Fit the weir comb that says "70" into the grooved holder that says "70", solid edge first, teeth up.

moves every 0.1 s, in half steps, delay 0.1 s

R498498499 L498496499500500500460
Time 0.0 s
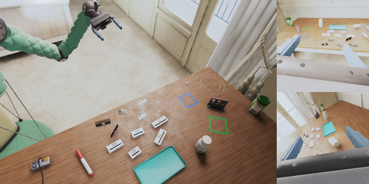C550 R456652254585512551546528416110e306717229 L476638465563520425423526442110e369728526

L500500487502502501460
L501502469504502501460
L506506445506504502460
L509510426510508503460
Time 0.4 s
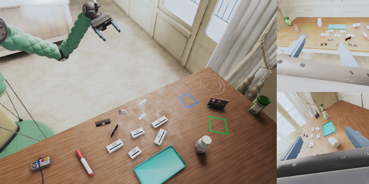C550 R456652254585512551546528416110e306717229 L477639458561522424421527444066e372726526

L511514412513512504473
R496496499 L511518405515514506500
L510522401517514507500e562460510
L510524401519516508500e569456506
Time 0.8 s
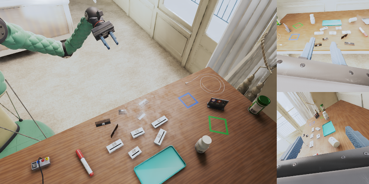C550 R456652254585512551546528416110e306717229 L480644438553533422415529455039e382719529

L512524403519518508500e574452503
L511524405521518508500e578450496
L509528407523518507500e581452486
L507528410523518507500e583458474
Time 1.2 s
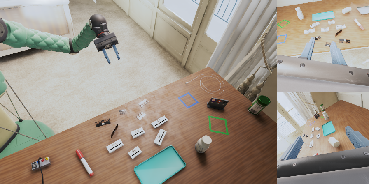C550 R456652254585512551546528416110e306717229 L482650418540548422409530471039e398708529

L507530412522520509500e584466462
L507530412522520509500e584470449
L508532417522520509500e580478440
L505534418522520509500e578482431
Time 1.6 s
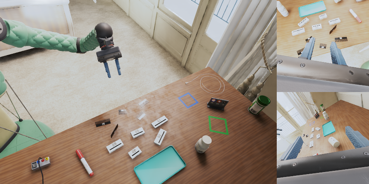C550 R456652254585512551546528416110e306717229 L484658399526563427404527490039e414702519

R498498501 L505538418524522509500e574486426
L507538421524522509500e571486421
L505540426524520509500e563488419
L504544428524520509500
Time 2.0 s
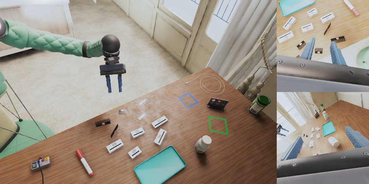C550 R456652254585512551546528416110e306717229 L486667382510577437403520509039e429699504

L503546432524520509500
L503550434526522510500
L500554442524520509500
L500562442524520509500e538480440
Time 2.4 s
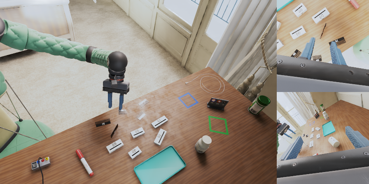C550 R456652254585512551546528416110e306717229 L486678367495588452404510528039e439696488

L499564454521518506500e535470458
L497560466517516505500
L495550480512510503500
L497538489506504502500
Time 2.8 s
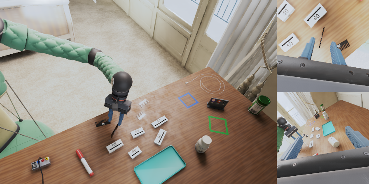C550 R456652254585512551546528416110e306717229 L486692359487593466408501539039e443693481

L497524495502502501500
hold
hold
hold
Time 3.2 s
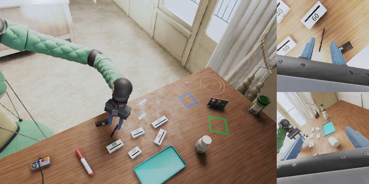C550 R456652254585512551546528416110e306717229 L486695358486593467408500540039e443693480

hold
hold
L498496506
hold
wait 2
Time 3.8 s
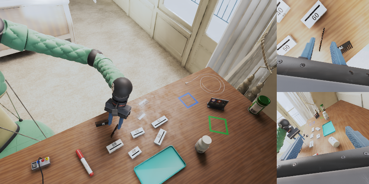C550 R456652254585512551546528416110e306717229 L486695358486593467408500540039e443693481

L500510500499500502486
L502522501
L501532498
L499532498
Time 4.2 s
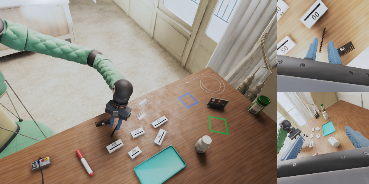C550 R456652254585512551546528416110e306717229 L486700358485593467408500540025e442695481

L497526497
L496516499
L496508501
hold
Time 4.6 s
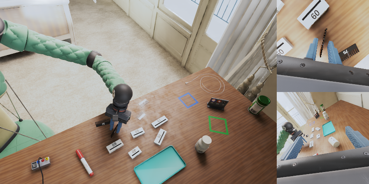C550 R456652254585512551546528416110e306717229 L486704357485593467408500540025e441697481

L499498502
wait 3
L499496502500500500474
hold
hold
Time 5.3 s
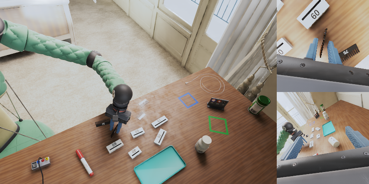C550 R456652254585512551546528416110e306717229 L486704357485593467408500540009e441697481

hold
hold
hold
L499490502
L503478503
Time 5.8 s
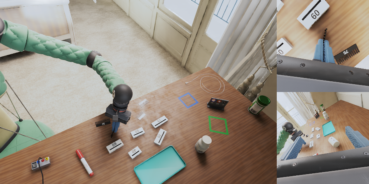C550 R456652254585512551546528416110e306717229 L486704357485593467408500540002e441697481

L515464500
L534454499
L555454497500502500500e526474460
L574460495500504500500e529472452
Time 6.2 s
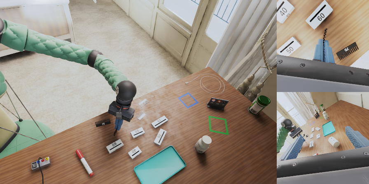C550 R456652254585512551546528416110e306717229 L494696356485593467409499541002e445692477

L583468493
L590474493501504498500
L590484493499504498500
L592492493499504498500
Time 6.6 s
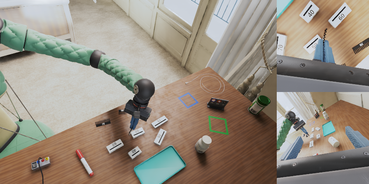C550 R456652254585512551546528416110e306717229 L512691354483593467410499544002e451684467

L595498495
L590502493501502498500e523468434
L587508494501504498500e522468431
L577516493e519470437
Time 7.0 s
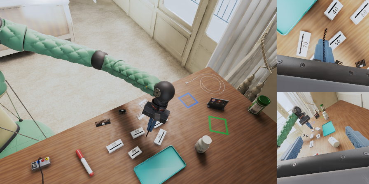C550 R456652254585512551546528416110e305717229 L532692352482593468411499546002e456676456

L561518497499502498500e514476446
L544520500
L529520500501502498500
L516518501
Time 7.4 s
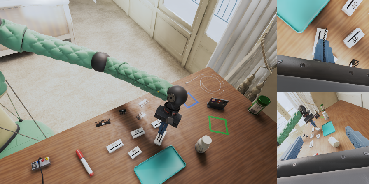C550 R456652254585512551546528416110e305717229 L543697351482593468412499548002e458673449

L508508500
L501502502
hold
hold
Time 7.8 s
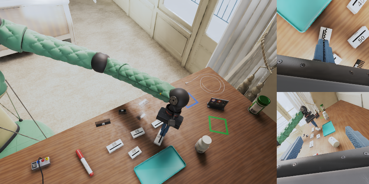C550 R456652254585512551546528416110e305717229 L544698351483593468412500548002e458672448

hold
L499500502
L501504502498498499500
L501506502498496499500
L499506504
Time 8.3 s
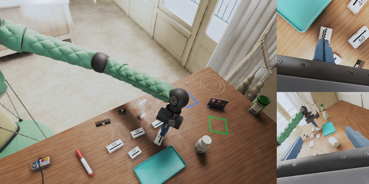C550 R456652254585512551546528416110e305717229 L545699351483593468412500547002e458673448

L498508501
L498508501
L499508502
L499508504
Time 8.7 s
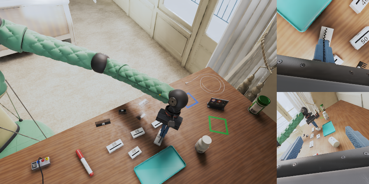C550 R456652254585512551546528416110e305717229 L545701351483593467411500546002e458674448

L497510503
L498512501
L499506502
hold
